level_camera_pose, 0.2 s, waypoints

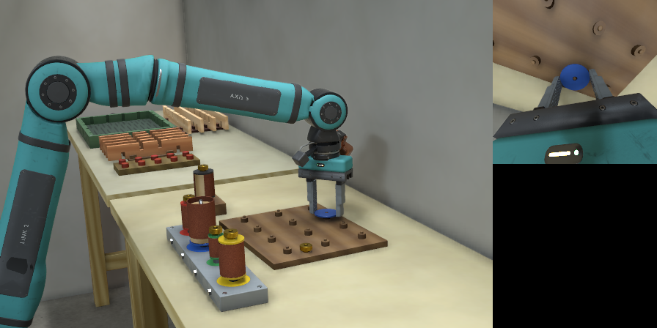R 152 482 1506, 0 100 0, -86 0 51, 53. Camera 517, -1 24 97, 100 5 0
R538621626500600500414500551053

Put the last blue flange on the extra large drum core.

R538620626500600500413500550043
